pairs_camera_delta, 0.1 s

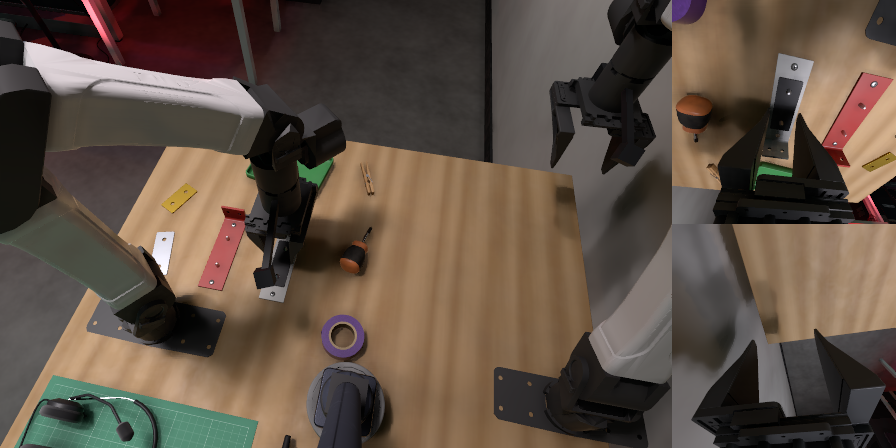R 380 -93 620, -1 52 85, -99 -13 7, 75. L -87 50 628, -1 52 85, -98 -17 10, 35. Camera 1396, 1 -52 -86

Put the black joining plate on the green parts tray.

L: position x=+0 y=+5 z=+10 rotation rx=+0.0 ry=+0.1 rz=+0.1
